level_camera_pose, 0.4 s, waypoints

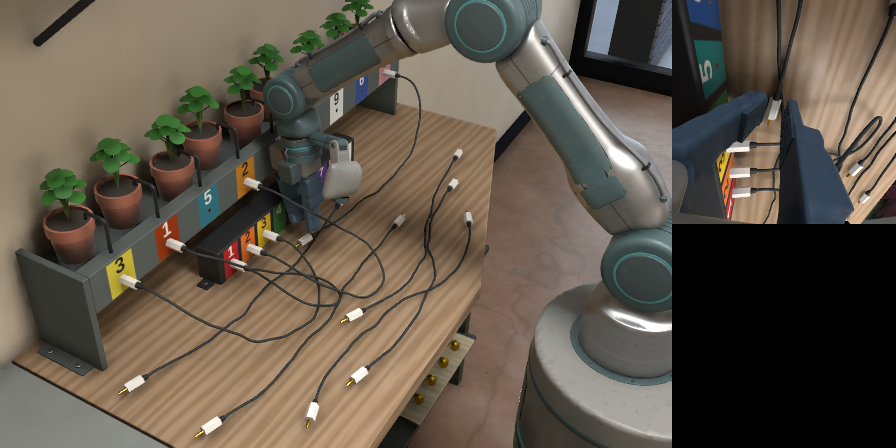R -39 842 1176, 11 99 -9, 74 -14 -65, 20. Base. Camera 886, 0 58 81, 100 -1 0
R490710544511599491574486435020 B500500500

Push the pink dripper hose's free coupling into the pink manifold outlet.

R490714543505600496575494434020
